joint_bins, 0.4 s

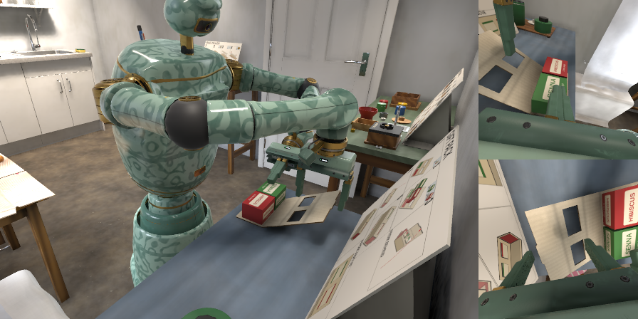R joints 110 18 -92 73 -121 111 -71, 608 -94 87, -1 -1 -100, -100 -1 1, 90. L joints 95 40 -102 115 132 -15 126, 456 -37 60, 1 -93 -36, -100 -2 0, 0. Torso joints 192. Base. Camera 750 -671 456, -48 76 -44, 84 54 2

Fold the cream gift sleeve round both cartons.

117 130 127 133 125 117 136 208 128 128 128 128 128 128 128 0 128 128 128 128
